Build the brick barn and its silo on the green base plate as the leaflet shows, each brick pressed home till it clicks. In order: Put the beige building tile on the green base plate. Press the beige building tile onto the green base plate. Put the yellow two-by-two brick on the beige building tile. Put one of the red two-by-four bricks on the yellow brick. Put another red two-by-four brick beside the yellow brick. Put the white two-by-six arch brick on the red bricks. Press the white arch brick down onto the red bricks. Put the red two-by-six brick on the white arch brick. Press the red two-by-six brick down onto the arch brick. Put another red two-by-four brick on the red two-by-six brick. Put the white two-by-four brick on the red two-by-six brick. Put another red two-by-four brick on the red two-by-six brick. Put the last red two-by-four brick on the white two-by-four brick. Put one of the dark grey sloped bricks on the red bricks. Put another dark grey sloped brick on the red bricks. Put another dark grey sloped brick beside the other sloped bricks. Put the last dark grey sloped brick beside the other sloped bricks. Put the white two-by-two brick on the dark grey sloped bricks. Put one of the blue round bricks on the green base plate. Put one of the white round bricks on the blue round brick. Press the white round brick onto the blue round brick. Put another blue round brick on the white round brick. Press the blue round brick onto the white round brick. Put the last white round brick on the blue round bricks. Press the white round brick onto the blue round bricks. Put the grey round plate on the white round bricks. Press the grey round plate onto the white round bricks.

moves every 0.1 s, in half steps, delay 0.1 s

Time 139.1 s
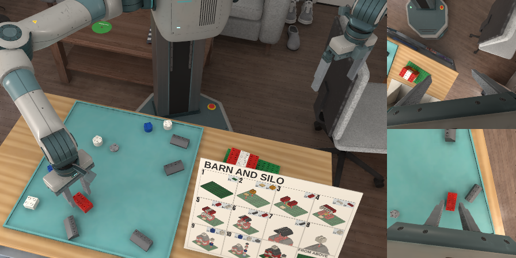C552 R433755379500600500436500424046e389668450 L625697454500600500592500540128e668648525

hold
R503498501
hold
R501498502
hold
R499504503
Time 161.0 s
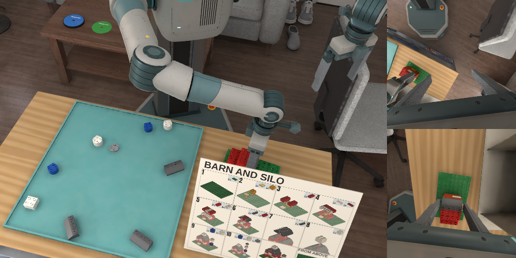C552 R567748413499600500464500407073e484665430 L625697454500600500592500540128e668648525

R496468502
R486440508
R469420515499496498505
R435424527500490500500
R402440538500484500500e402452492
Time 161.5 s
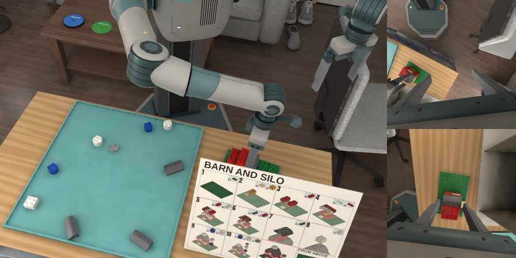C552 R565741414500600499465499406073e482660430 L625697454500600500592500540128e668648525

R376464545500474500500
R365482544502466499500
R358496541503460501500
R357504535503458501500
R357508526501456502500
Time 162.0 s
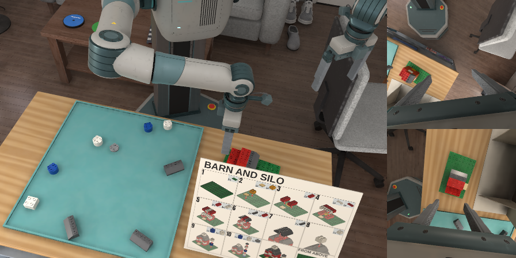C552 R541733421501600499483499401078e457653428 L625697454500600500592500540128e668648525

R357510517501456502500e365512517
R355510502501456502500e368512524
R356510487504456503500
R361510467503456501500
R368512447501456502500
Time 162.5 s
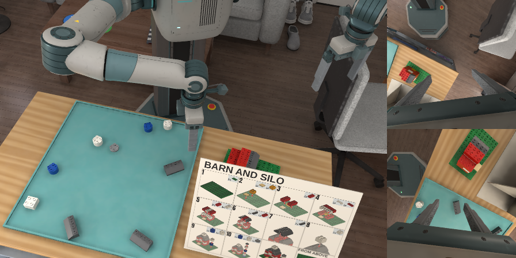C552 R512735423501600499514499401078e428655432 L625697454500600500592500540128e668648525

R381510424501456502500
R396510406501456502500e440520524
R416510391501456502500
R431510378499456503500
R447510369498456501500
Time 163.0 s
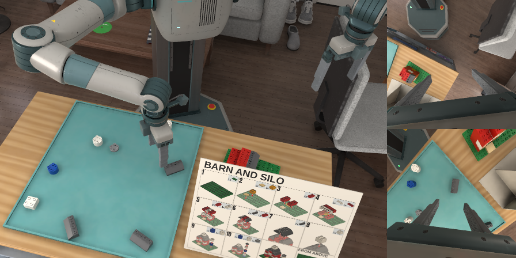C552 R489737407501600501545500411078e409660438 L625697454500600500592500540128e668648525

R462510364498456501500
R474510361498456501500
R485512360498456501500
R492516361496460502500e597522461
R498524362496466500500e610526460
